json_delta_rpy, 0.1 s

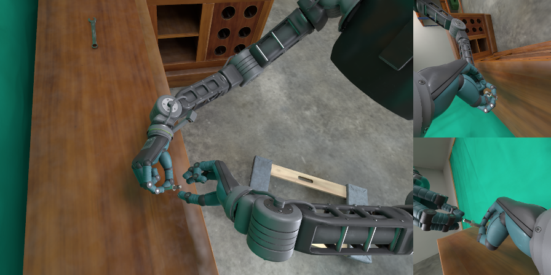R 736 -96 1056, 26 87 -41, 82 3 58, 0, tips 17 36 106, 19 51 107, 6 45 63, -10 43 56. L 689 -68 1098, 59 -60 -55, 80 55 25, 29, tips 15 -25 124, 24 -69 125, 7 -69 125, -10 -40 66. Base. Camera 827 66 1629, -40 -33 -85, -78 62 13

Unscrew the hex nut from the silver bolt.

{"left": {"position": {"x": -0.5, "y": 0.0, "z": -0.2}, "rotation": {"roll": 5.8, "pitch": -5.2, "yaw": -5.8}}}
